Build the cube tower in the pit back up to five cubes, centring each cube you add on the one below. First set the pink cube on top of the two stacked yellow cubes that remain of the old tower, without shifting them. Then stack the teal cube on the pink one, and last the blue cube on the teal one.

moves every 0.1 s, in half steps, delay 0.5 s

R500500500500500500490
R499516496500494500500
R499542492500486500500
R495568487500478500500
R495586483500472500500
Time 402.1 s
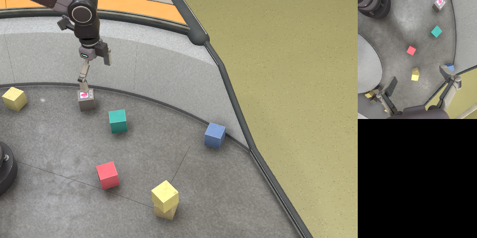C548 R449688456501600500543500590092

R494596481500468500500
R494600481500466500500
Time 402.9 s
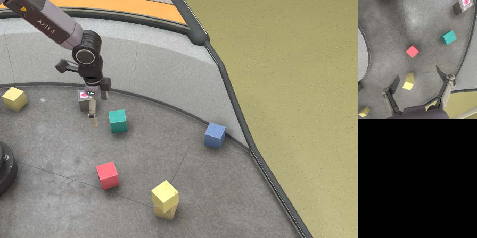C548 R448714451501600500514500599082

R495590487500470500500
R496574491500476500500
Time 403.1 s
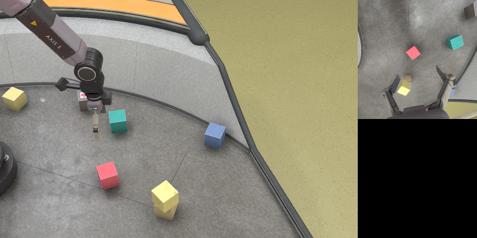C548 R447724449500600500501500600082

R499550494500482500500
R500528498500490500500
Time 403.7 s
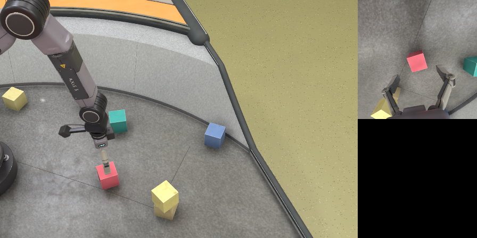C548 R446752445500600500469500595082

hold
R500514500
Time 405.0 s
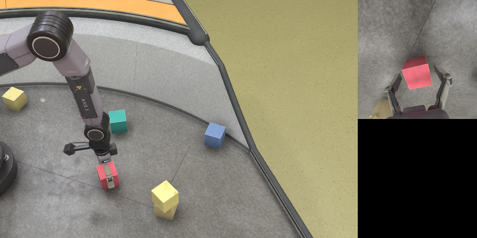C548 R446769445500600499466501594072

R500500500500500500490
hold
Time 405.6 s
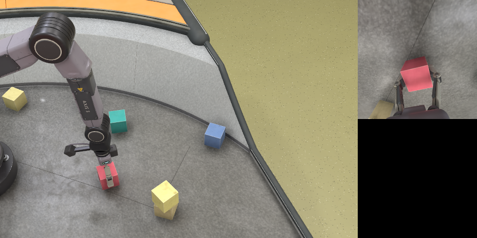C548 R446769445500600499466501594049

R553420466500484500500
R567422457500482500500
R576430451500482500500
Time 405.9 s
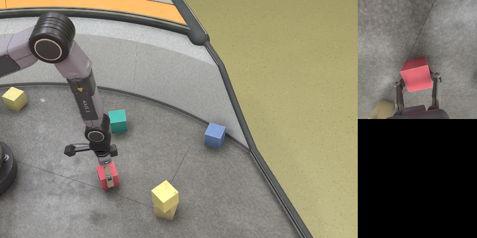C548 R446769445500600499466501594049

R582438446502482500500
R584444446502482500500
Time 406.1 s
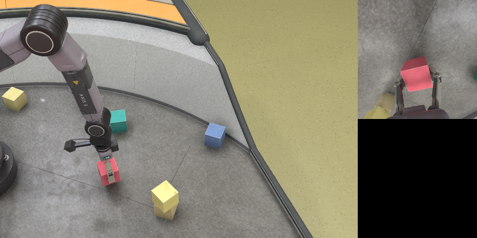C548 R448761444500600499463501593049

R586452446500482500500
R585462444500482500500
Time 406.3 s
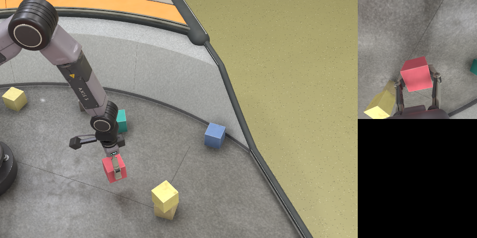C548 R455753439500600499457501590049

R576484449500484500500
R560502462500488500500
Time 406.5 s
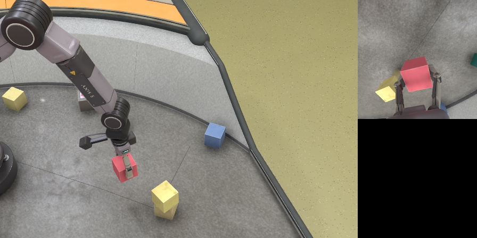C548 R463745434500600500451501587049

R535512479500492500500
R513512492
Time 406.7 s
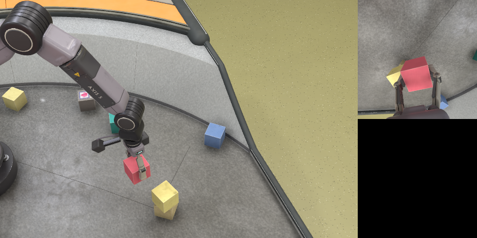C548 R472739428500600500446500584049

R504508497
hold
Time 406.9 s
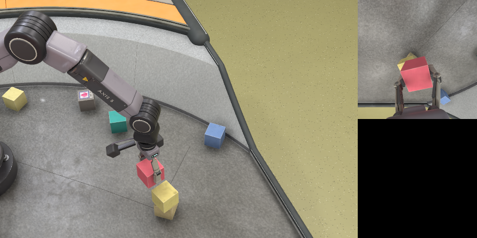C548 R481736422500600500440500580049

hold
hold
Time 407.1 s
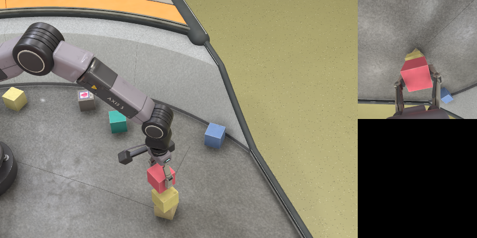C548 R486737419499600500437499578049

R500512500498500498500
R500522500
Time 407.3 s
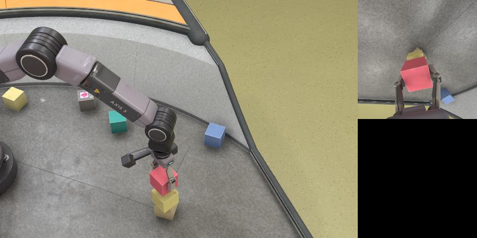C548 R487738418500600501436499577049

R498526500498500498500
R500522500
R500516500
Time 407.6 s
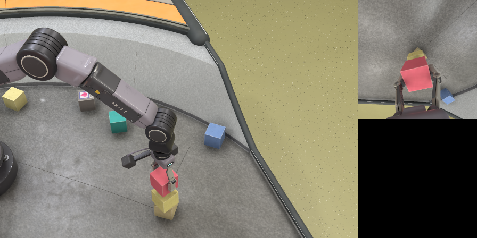C548 R487738418500600500437499577049

R500510500
hold
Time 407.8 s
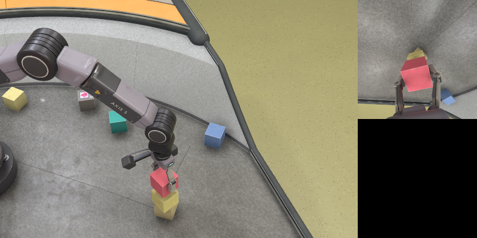C548 R487740418500600500437500577049

hold
hold
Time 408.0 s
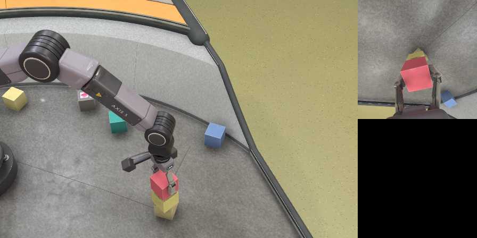C548 R487742418501600499437501577049

R500500500500500500533
hold
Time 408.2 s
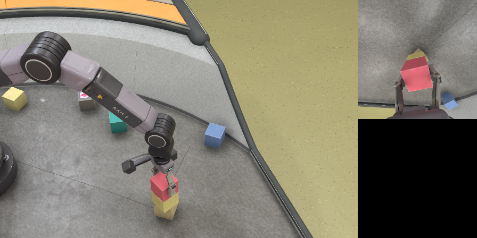C548 R487744418501600499437501577049

hold
hold
hold
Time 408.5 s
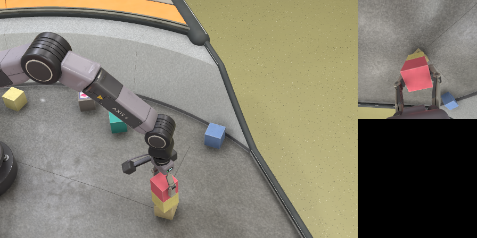C548 R487744418501600499437501577049

hold
hold
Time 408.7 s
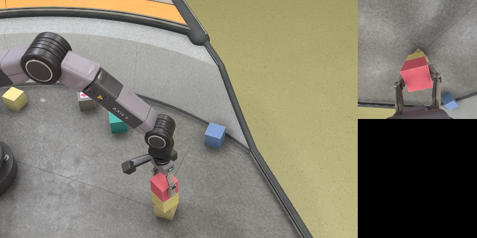C548 R487744418501600499437501577051

hold
hold
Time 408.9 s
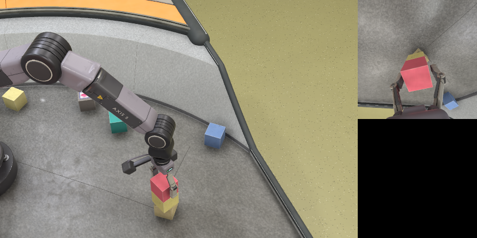C548 R487744418501600499437501577065

hold
R497472505
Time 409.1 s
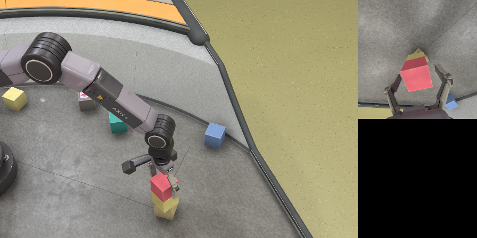C548 R487744418501600499437501577081

R493446516
R478442545500506500500
R463456576500512500500
R454474594500516500500
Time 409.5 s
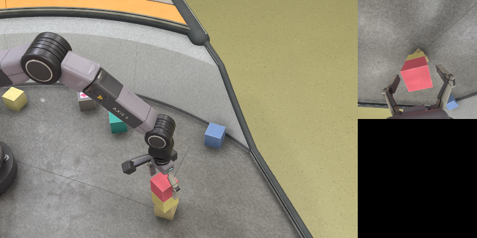C548 R487744418501600499437501577082

R453492598500518502500
R451504600500520502500
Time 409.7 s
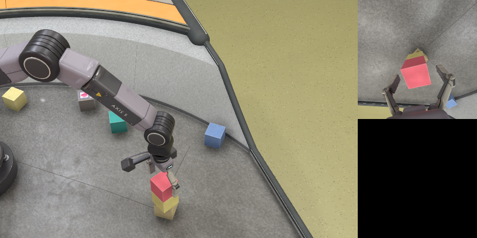C548 R486740419501600499437502577082

R451512600502520500500
R451516599502518500500
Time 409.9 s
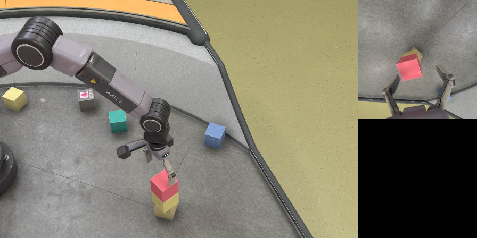C548 R484735425501600499439502579082

R453522598500518502500
R453526598500518502500
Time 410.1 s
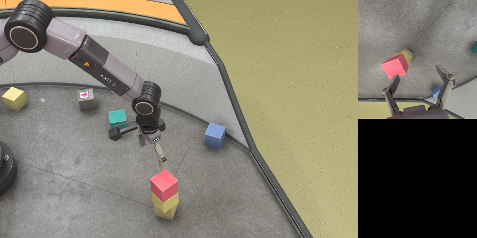C548 R479732435501600499444502583082

R453530596500520500500
R454532594502520500500
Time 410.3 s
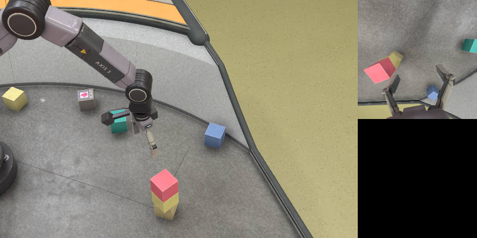C548 R474733446501600499450501587082

R454536594502518500500
R456542592500518500500
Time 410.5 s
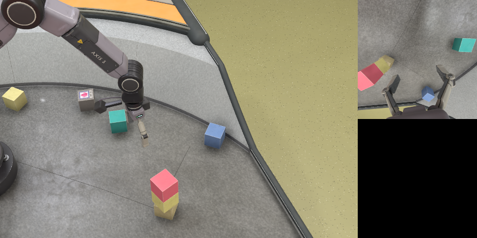C548 R469735456501600499456501590082

R459548587500518500500
R466550571502516502500
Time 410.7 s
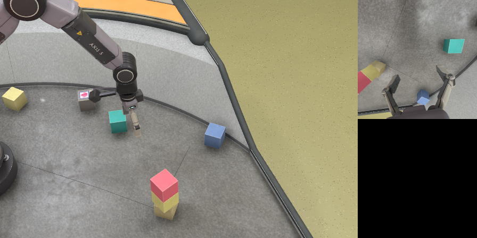C548 R464738467500600499462501593082

R475544551502514500500
R487530529
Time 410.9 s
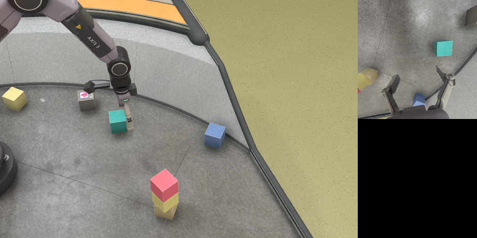C548 R459742477501600500469501595082

R494518511500504500500
hold
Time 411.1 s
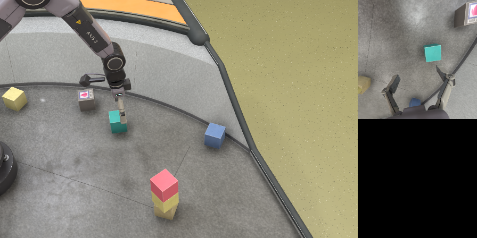C548 R454746486501600499475501597082

R500502500
hold
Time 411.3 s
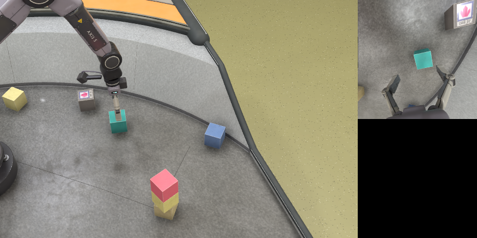C548 R451752493500600500481500598082

hold
R500524502
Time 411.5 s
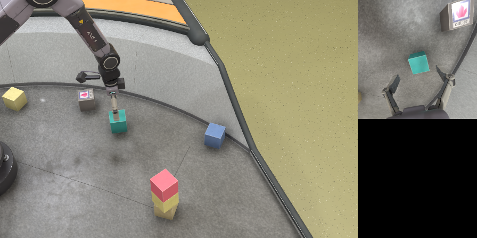C548 R450755496501600500483500599082

R501548506500500502500
R501558504
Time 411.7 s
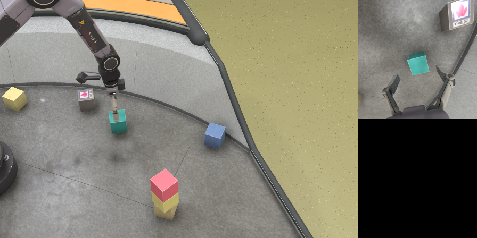C548 R450755496500600500484500599082

R500554502500498500460
R500542500500498500460
R500528500500500500460
R500514500500500500460
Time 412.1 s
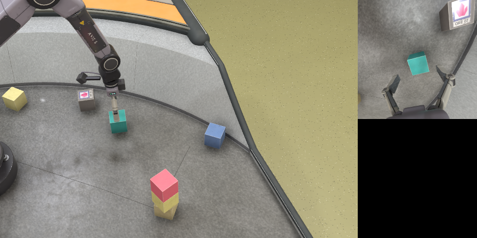C548 R450757496500600500484500599082

R500504500500500500460
R500500500500500500460
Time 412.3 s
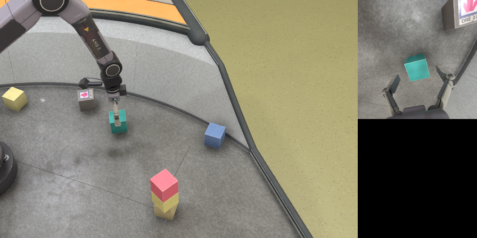C548 R450763497499600500484500599082

R500500500500500500460
R500500500500500500490
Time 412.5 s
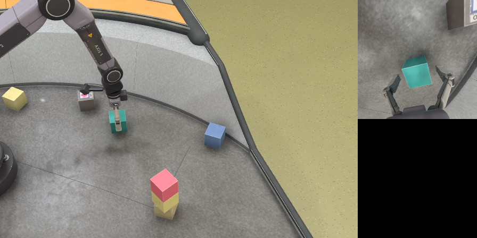C548 R450768497499600500483500599078

R500500500500500500490
R500500500500500500490
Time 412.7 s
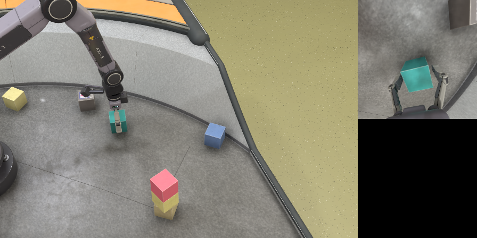C548 R450770497499600500484500599062

hold
hold
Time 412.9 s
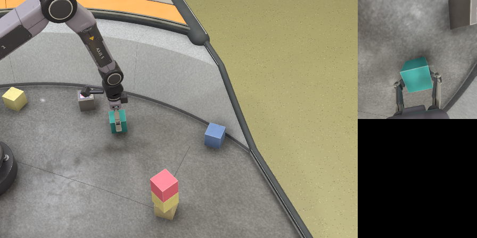C548 R450770497499600500484500599049

hold
hold
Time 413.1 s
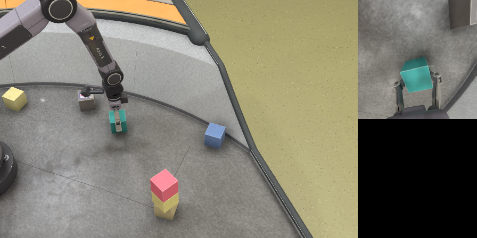C548 R450770497499600500484500599049

hold
R504472489500506500500
R512444475500512500500
R524428453500522500500
R532428431500530500500
R540432417500534500500
R541436413500534500500
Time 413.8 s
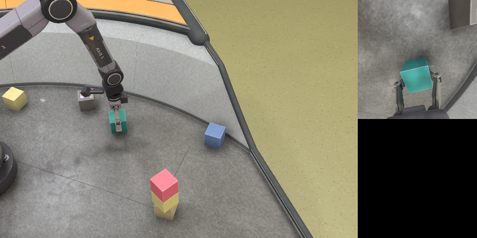C548 R450770497499600500484500599049

R543440411500534500500
R544444410500536500500
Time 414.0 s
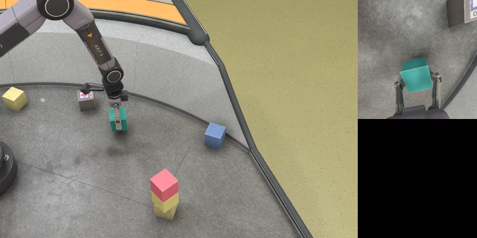C548 R451764494500600500488500599049

R544446408498536500500
R544448407498534498500
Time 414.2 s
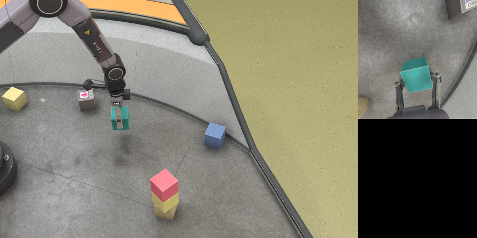C548 R454756487500600500498500600049

R546450406500534498500
R546452406500536500500
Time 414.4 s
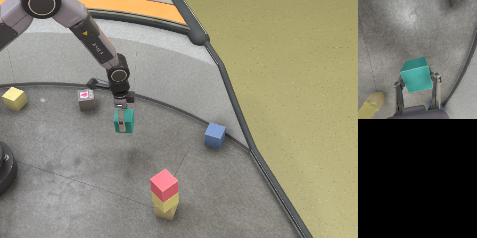C548 R458749478500600501511499599049

R546454406500536500500
R547458404500534500500
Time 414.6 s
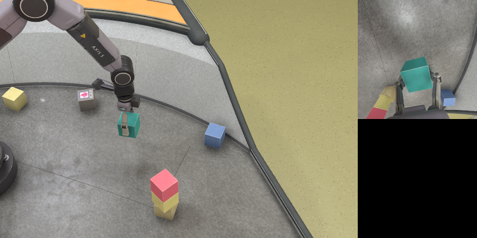C548 R463743468500600501524499597049

R547462402500534500500
R547470402498534500500
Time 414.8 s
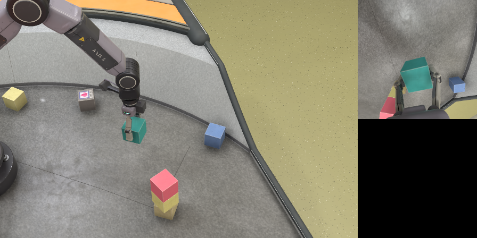C548 R468738458500600500536500593049

R539488415498530500500
R531504435500524500500
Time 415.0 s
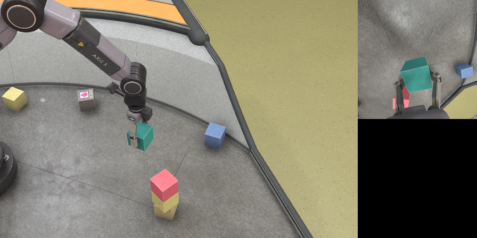C548 R473732448500600501548499588049

R519512462500514498500
R508512486500506498500
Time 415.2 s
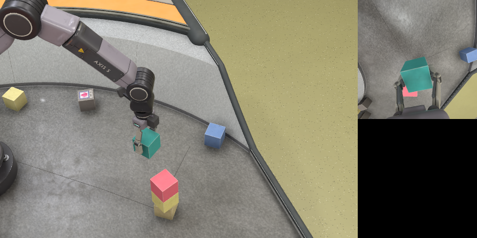C548 R477728438500600501559499581049

R502508498500502500500
hold
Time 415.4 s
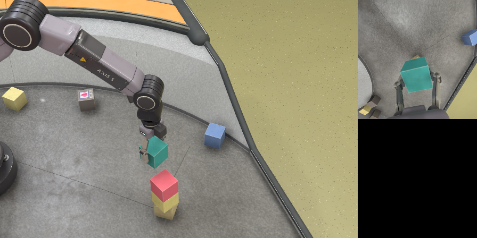C548 R482724428500600500569500573049

hold
R500510500
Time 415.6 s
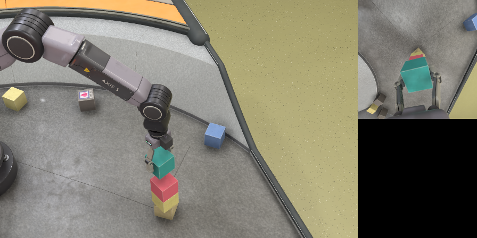C548 R486724420500600500575500566049

R500522500500502502500
R500526500
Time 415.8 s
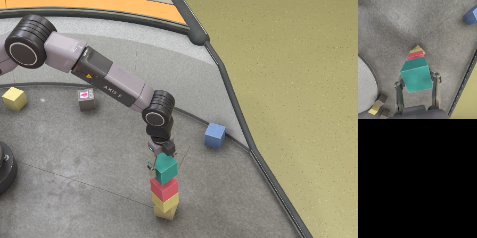C548 R487726419501600500577499564049

R500522500
R500516500
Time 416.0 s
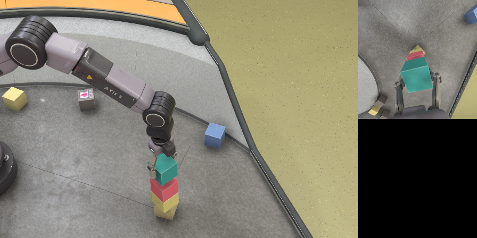C548 R487726418500600500577500564049

R500510500
hold
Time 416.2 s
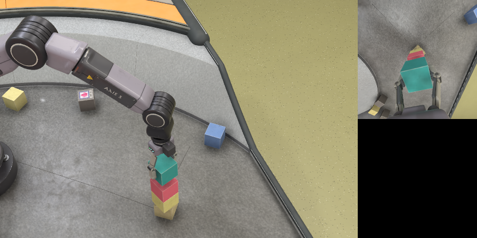C548 R487727418500600500577499564049

hold
hold
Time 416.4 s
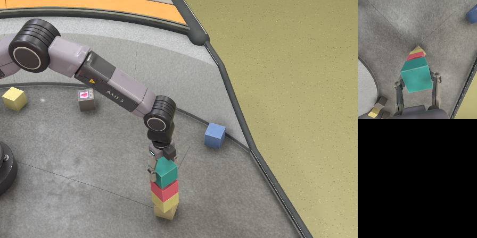C548 R487730418499600501578500563049

R500500500500500500533
hold
